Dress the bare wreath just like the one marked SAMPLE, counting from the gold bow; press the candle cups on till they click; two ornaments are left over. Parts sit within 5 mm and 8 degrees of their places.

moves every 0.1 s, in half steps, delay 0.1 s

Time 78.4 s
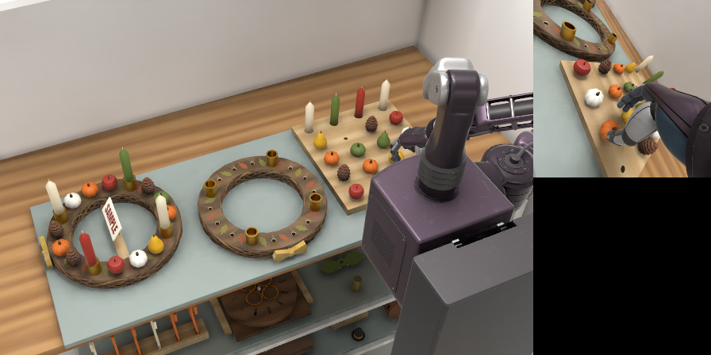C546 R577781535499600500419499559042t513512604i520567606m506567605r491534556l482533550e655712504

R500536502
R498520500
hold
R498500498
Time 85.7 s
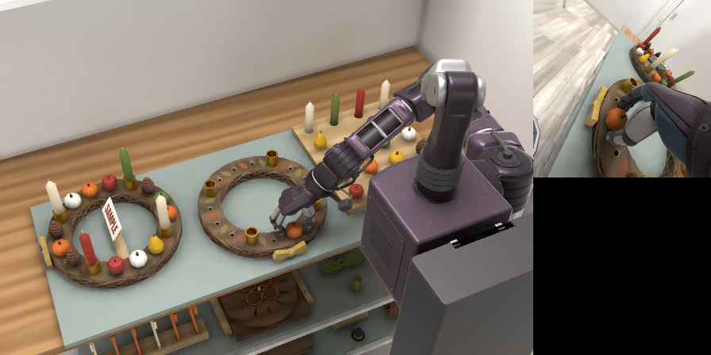C546 R508787492500600501401500486044t512511605i520567605m506567605r492534550l482533545e585722531

R498472498t500501500r500500502l500501503
R510456507500502500500
R531446520500506500500r500500502
R554452539500510500500r500500502l500500501
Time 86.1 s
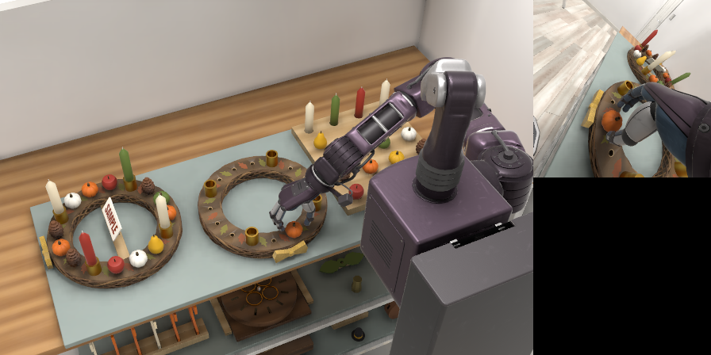C546 R509782493499600501401500486043t512511605i520567605m506567605r492534553l482534548e586718532

R573472552500514500500
R582490561500516498500r500500502l501499501
R586498563500516498500
R582500561500516500500e601480476
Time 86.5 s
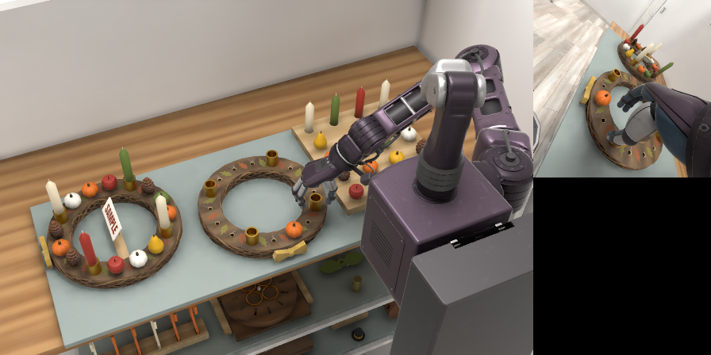C546 R522775503499600501400499495043t512512605i520567605m506567605r492534555l482534549e604712532

R582504561500516500500
R575514558500514498500
R565536548500512498500
R544548534500510498500
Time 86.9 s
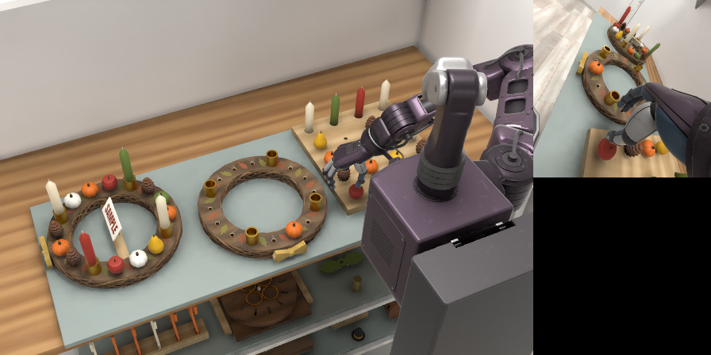C546 R539776517499600500400499506043t512512605i520567605m506567605r492534556l482533550e624709527

R521550517
R506540504500504500500
R500528500
R500516498
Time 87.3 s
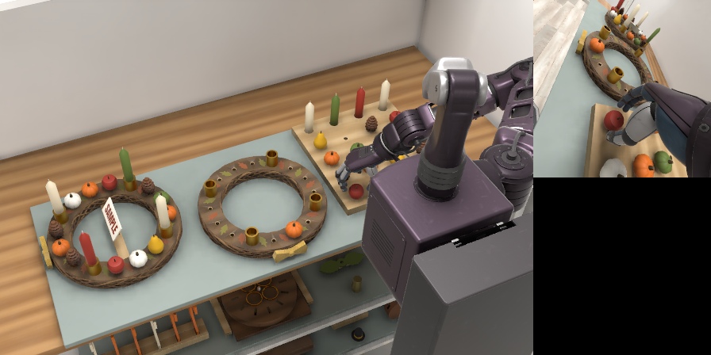C546 R545786522500600500401500511043t512512605i520567605m506567605r492534556l482533550e629714524

hold
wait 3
R498500498
hold
hold
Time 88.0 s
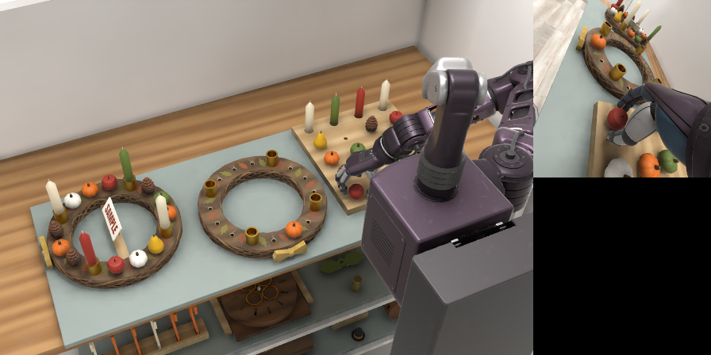C546 R545788521499600500401499512043t512512605i520567605m506567605r492534556l482533550e629715524

hold
Rt500505500i500495500m499490500
R496500498
Rt500505500i500495500m500495500
Rt500504500i500494500m500497500
Rt500499500i500497500m500499500
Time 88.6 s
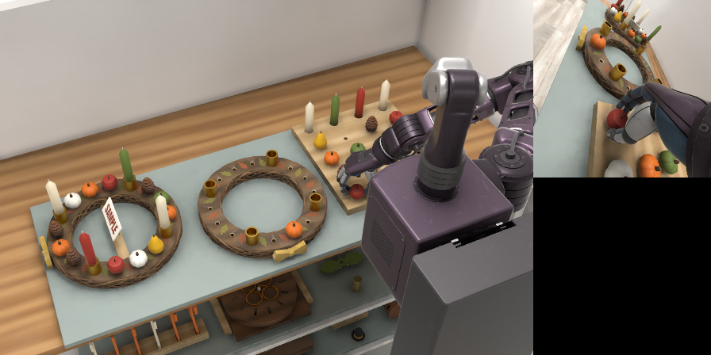C546 R545788521499600500401499512033t513516605i520563606m505559605r492534556l482533550e628716524

Rt501509498i499496499m500494498r500500499l500500499
Rt501518496i499493498m500491497r500500497l500500498
R498496498t502523493i499491497m500489496
R498488498t501521494l501500498
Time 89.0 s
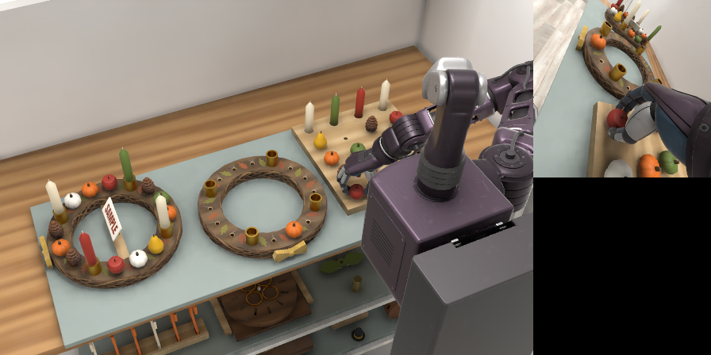C546 R545788522499600500401499512028t513518604i520559605m505558605r492534555l482533549e628716524

R500478498t502523493i499489497m499487495r500500498l501500498
R500466496i498488497r500500498
R494456498m499486495r500500498l500500498
R472448500500502498500r500500498l500500498
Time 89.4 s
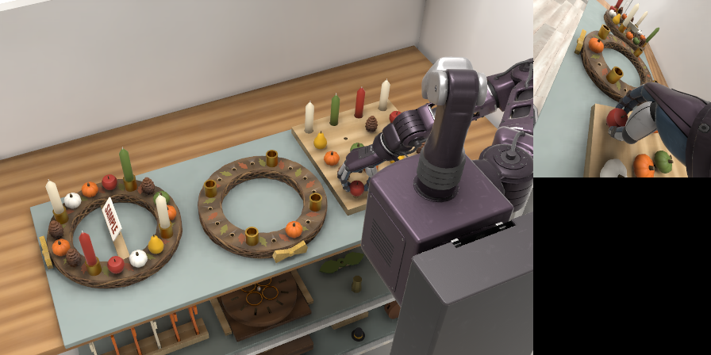C546 R545784521499600500401499512027t513519604i520559605m505558605r492534552l483533547e629713524

R446446503500506498500e453470521
R416464507500510500500t501522493i499490497m500488496r500500498l500500498e422482531
R400484510500510500500
R410502507500508500500t500520494i499491498m501490496r500501498l500501499
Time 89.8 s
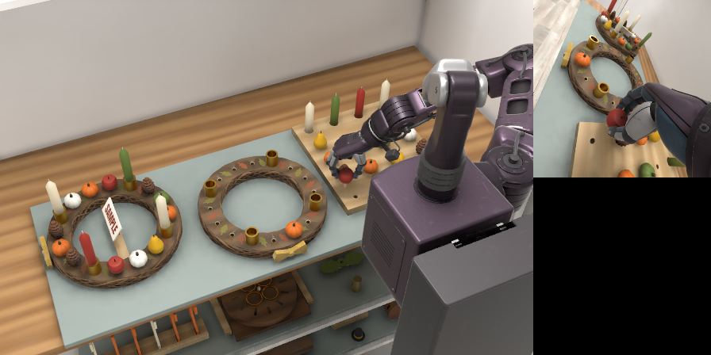C546 R535775522500600500401500515026t513519604i519558605m504557605r492533550l482533545e620708528

R432508504500506502500t500519495l500501499
R464514502502504502500t500518495i500492498m500490496
R486516501r499501499l500501499
R496512498t500517496m500490497
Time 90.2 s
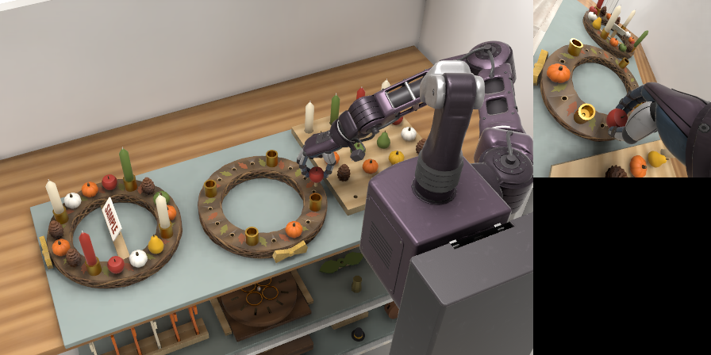C546 R521776524500600500402500520027t513519604i520558605m505557605r492534548l482534543e606710531

hold
Ri499493499r500501499
Rm499491497
hold
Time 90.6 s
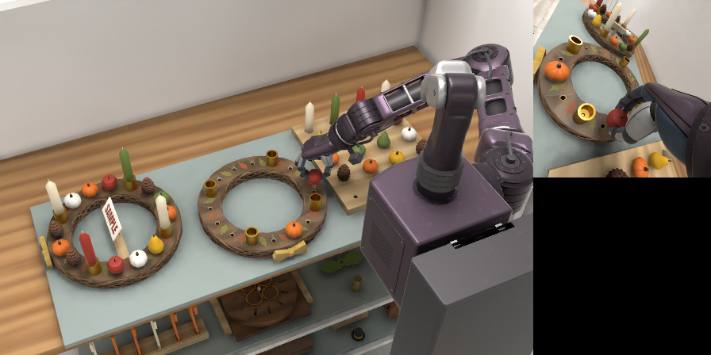C546 R520777524500600501402499520027t512518604i521558605m506557606r491535547l482535543e606711531

Rt501515497i499494499r500501500
Rt501514497i499495499m500492497
Rt501513497
Rt501512497m500493497
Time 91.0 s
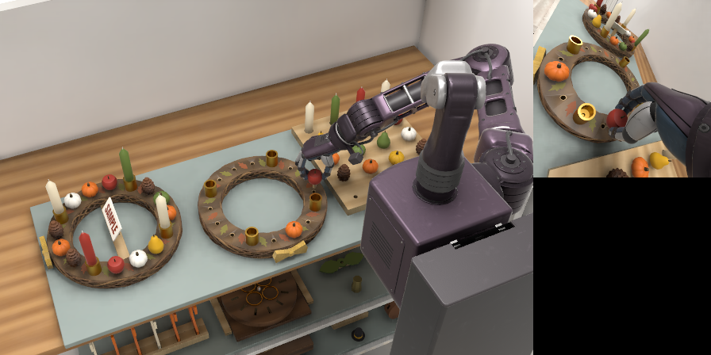C546 R521777524499600501402499520027t512518605i520558605m505558606r492536547l482535543e606711531

Rt501511498i499496499
hold
Rt501515496i499494498m500492497
R500500498t501518496i499493498m500491497
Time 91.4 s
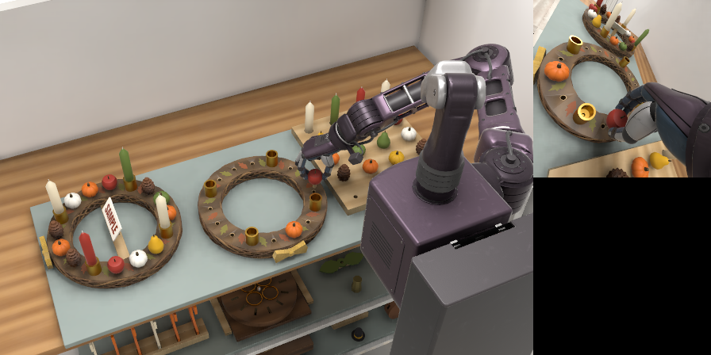C546 R521777524499600501402499520028t512517605i520558605m505557605r492536547l482535543e606711531

R500506498t501518495
R500514498t501520494i499492498m500490496
R498516498
R498512498t502519495m500489496
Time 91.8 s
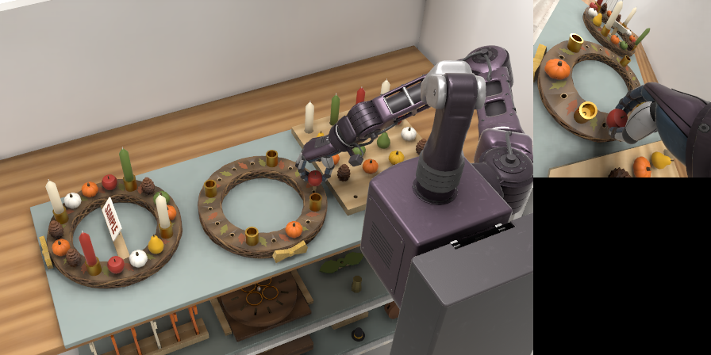C546 R521779524500600500402499520027t512518604i520558605m505557605r492536547l482535543e606712531

R498508498
R498506500
R498506500
R498506498
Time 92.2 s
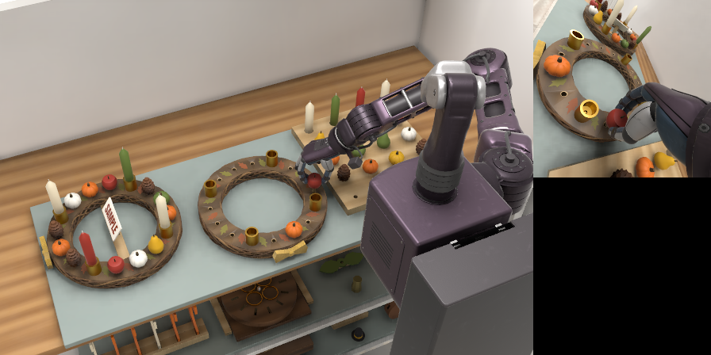C546 R520781524499600501402499520027t513518604i520558605m506557605r492536547l482535543e605714532

hold
Rt501518495i499493498m499490496
R500500498
hold
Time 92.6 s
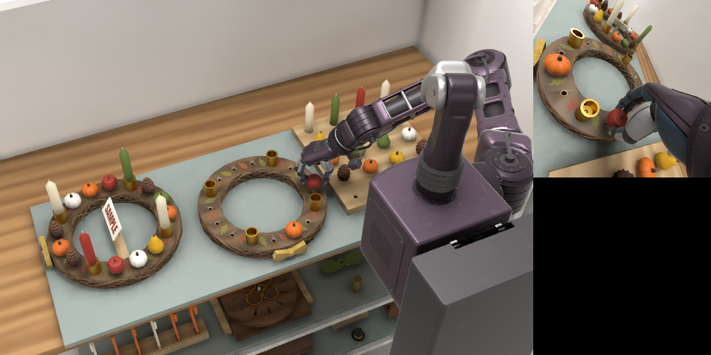C546 R520782524500600501402499520027t513518604i520558605m505557605r492536547l482535543e605715532

hold
Rt501520495i499492498m500489496
hold
R498508498
R498516498
R500518498
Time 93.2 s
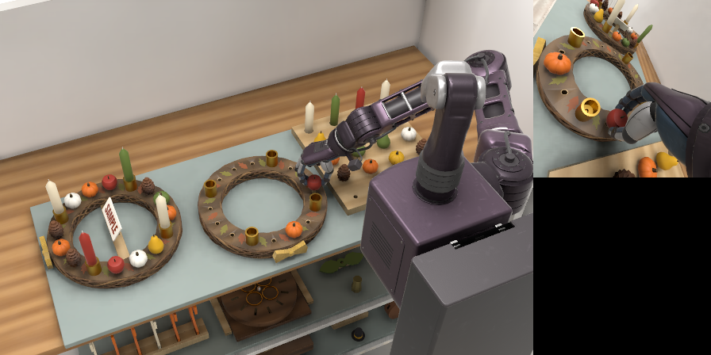C546 R520783524500600501402499520027t512518604i520558605m505557605r492536547l482535543e605715531

R500514498t502519495m500490496
hold
R498502496
hold
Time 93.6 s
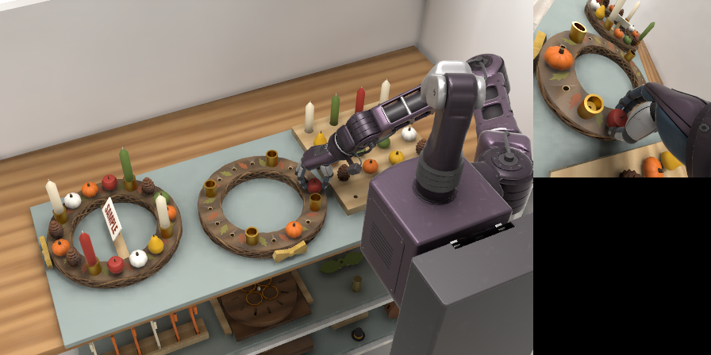C546 R521786524500600501402499520027t513518604i520558605m506557605r492536547l482535543e605717531

Rt501518495i499493498
hold
Rt500509498i499496499m500495498
Rt501500500i500500501m500499500
Rt500498500i500502500m500502500
Rt500496500i500504500m500504500
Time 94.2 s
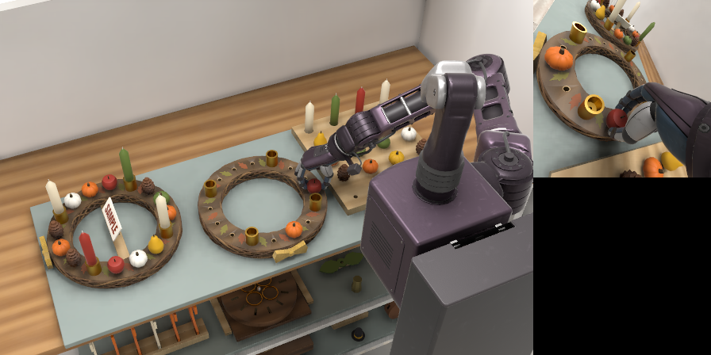C546 R520786524499600501402499520029t513517604i520559605m506558605r492536547l482535543e605717531

Rt500493500i500508500m500510500r500500501l500500501
Rr500497503l500498504
Rt500497500m500505500r500499504l500499503
Rr500498504l501498503
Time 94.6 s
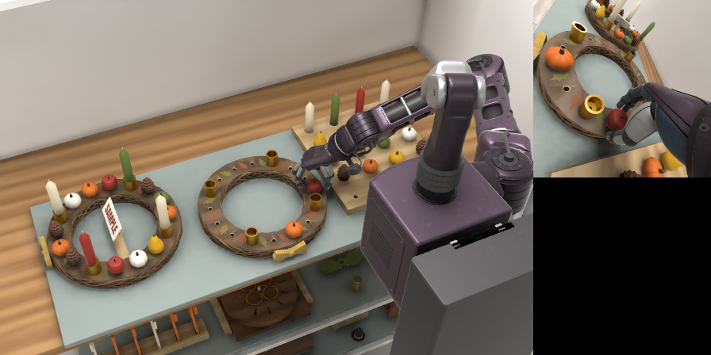C546 R520786524500600501402499520044t513510605i521566605m506567605r492535549l482534545e605717531

Rt500501500r500500505l501499504
Ri499500500
R498490498r500500503
R500474498
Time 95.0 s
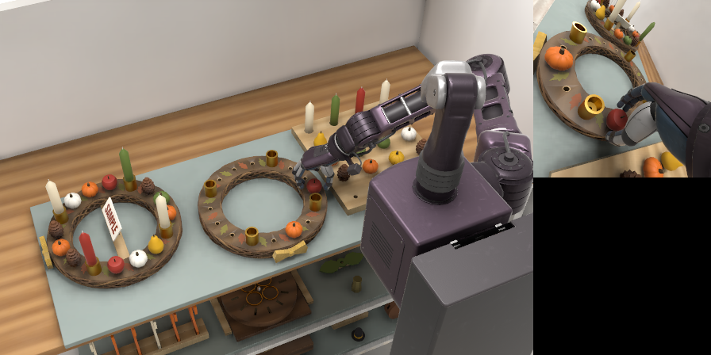C546 R520786524500600501402499520044t513511604i520567605m506567605r492534554l482532549e605717531

R510456505l500500501
R531446516r500500501
R554452531
R573476542
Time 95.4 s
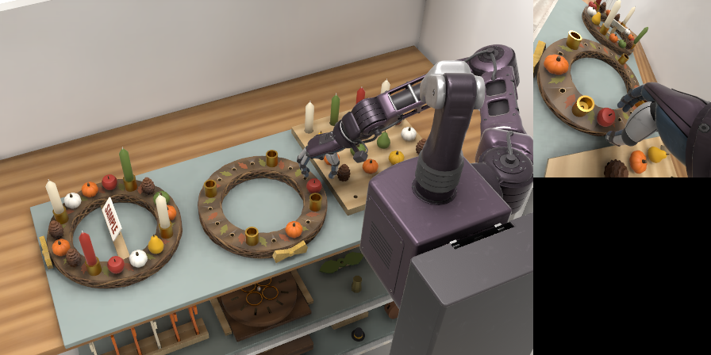C546 R525777527499600501402499520043t513511604i520567605m506567605r492534555l482532550e609712531

R573508542
R560538535
R537552522
R515550509
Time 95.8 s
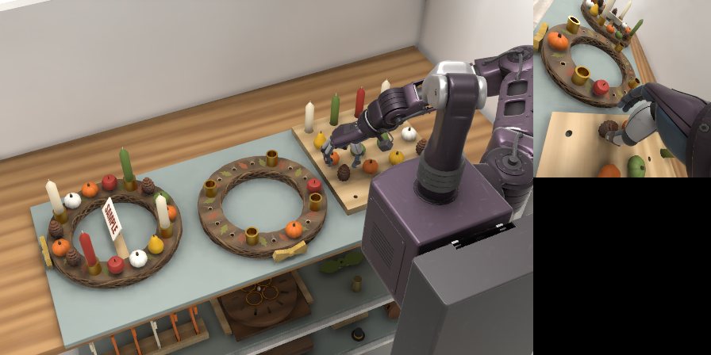C546 R537778534499600501402499520043t513511604i520567605m506567605r492534556l482532550e622709527

R502540502
R498526498
R500516498
hold
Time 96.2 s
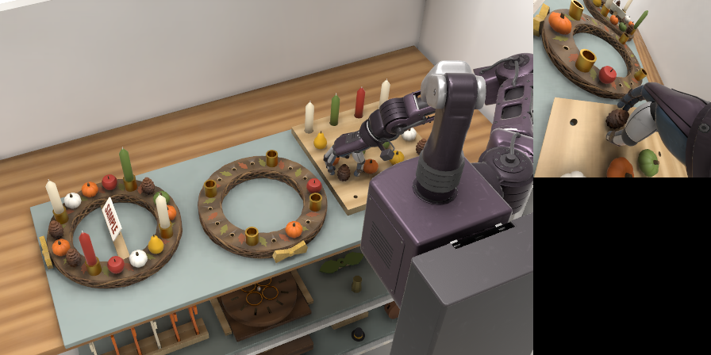C546 R539787536500600500402499520043t513511604i520567605m506567605r492534556l482532550e622714527

hold
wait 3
R496498498t500512500i500488500m499488500
Rt500507499i500497499m499497499r500500499
Rt500504500i500497500m500496500r499500500
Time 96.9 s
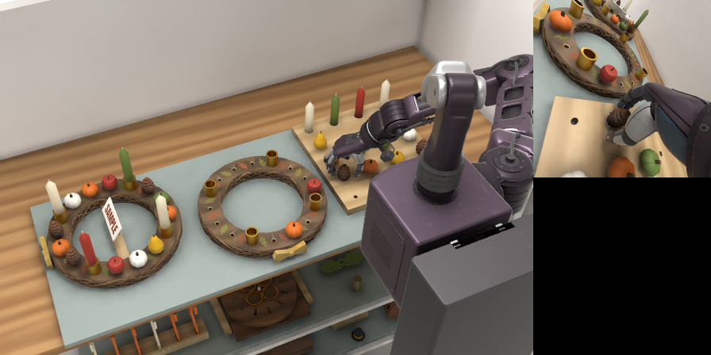C546 R539788536499600501402499520039t513513605i520565606m506565605r492534556l482532550e622715527

R498500496t500504500i500495500m500495500r499500500
Rt500502500i500496500m500496500r500500501
Rt500504500i500494500m500495500
Rt500505499i500497499m500498499
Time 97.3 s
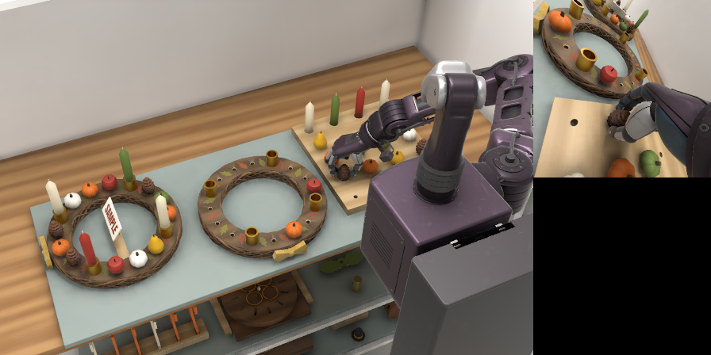C546 R539788536499600501402499520026t513519605i520558606m505558605r491534556l482532550e622715527

R498498498t501515496i499493498m500493497r500500498l500501498
R498488498t502525492i499488497m500489496l501500498
R500476498t503526490i498487496m500488495r500500497
R500464498t502526491i498486496l501500498
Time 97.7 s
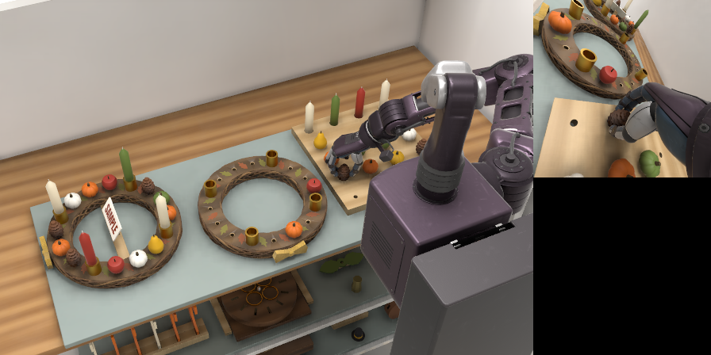C546 R539787536500600501402499520023t513521604i520557605m505557605r492534554l482533549e622714527

R498454496m499487495r500500498e502464498
R491438486t502524492r500500498l500500498e500458498
R480428471t502522492i498488496m499489496r500500498l500500498
R463438442t502519494i499490497m500491497r500500498
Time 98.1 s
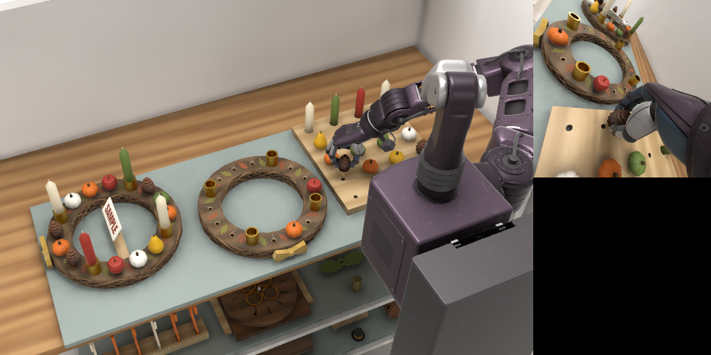C546 R538778535499600501402499520022t513522604i520557605m505557605r492534552l483533547e622708527

R445458417t502517495i499491497m500492497r500500498l500500498
R436480403t502515496i499492498m500493498r500500498
R432494400t501514496r500500498l500501498
R434506402r500501498
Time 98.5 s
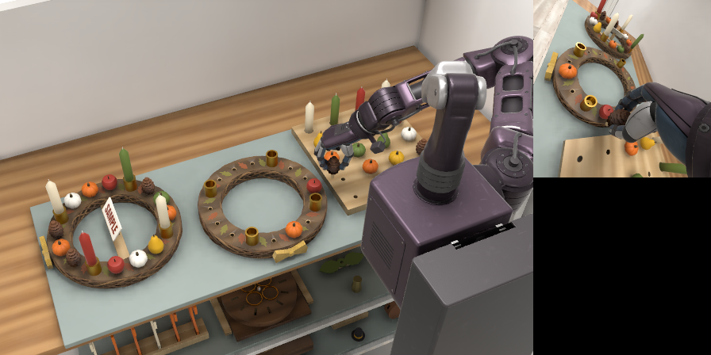C546 R529768520500600501402500520023t513521604i520557605m505557605r492534550l482533545e615705529

R441516409i499492498m500493498
R458530434t501516496i499491498l500501499
R474538459t501518495i499490498m500491497r500501499e452532503
R489536483t501519494i498490497e480526501
